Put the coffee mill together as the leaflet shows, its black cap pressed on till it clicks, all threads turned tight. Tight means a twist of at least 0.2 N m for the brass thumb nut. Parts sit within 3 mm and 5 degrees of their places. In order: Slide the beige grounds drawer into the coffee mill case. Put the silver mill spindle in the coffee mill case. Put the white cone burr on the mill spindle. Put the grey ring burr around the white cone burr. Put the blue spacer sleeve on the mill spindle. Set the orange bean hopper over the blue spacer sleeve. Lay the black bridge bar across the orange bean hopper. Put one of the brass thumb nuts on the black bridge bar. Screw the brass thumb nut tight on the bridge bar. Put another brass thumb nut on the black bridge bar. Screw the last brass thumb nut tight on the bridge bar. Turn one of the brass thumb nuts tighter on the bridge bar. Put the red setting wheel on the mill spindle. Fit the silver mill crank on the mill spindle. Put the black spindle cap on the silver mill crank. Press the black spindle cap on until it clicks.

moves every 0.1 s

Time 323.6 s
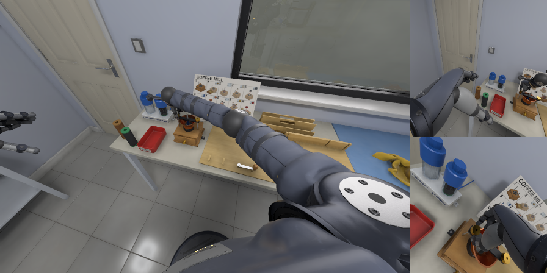C549 R462629404500600500508500600016t514525624i516569626m506544574r490540566l479539560e527579333 L383568313553565554550528418096t515512623i521394624m504394625r487393622l472396602e377595205 E476549

Rt501505500i500494500
R500499500
Ri500494500
Rt500499500i500494500
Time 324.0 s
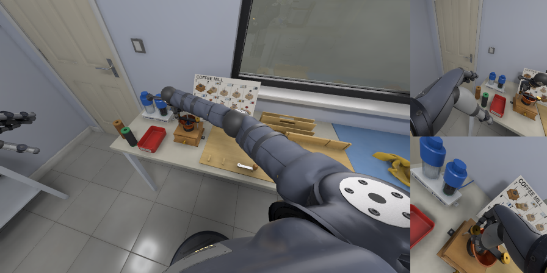C549 R462629404500600500508500600012t515527625i516564626m506544574r490540566l479539560e527579333 L383568313553565554550528418096t515512623i521394624m504394625r487393622l472396602e377595205 E476549

Rt500503499i500496499
Rt501508498i501492497m500500499r500500499l500500499
Rt501513497i502488496m500500497r500500497l500500497
Rt501514497i502487496l501500497
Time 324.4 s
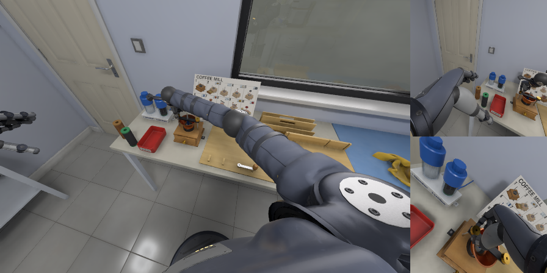C549 R462629404500600500508500600010t515527624i516562625m506544572r490540564l479539558e527579333 L383568313553565554550528418096t515512623i521394624m504394625r487393622l472396602e377595204 E476549

Rm500500497r500500497
Rm500500497r500500497l501501497
Rm500500497
Rm500500497r500500497
Rm500500497r500500497l500500498
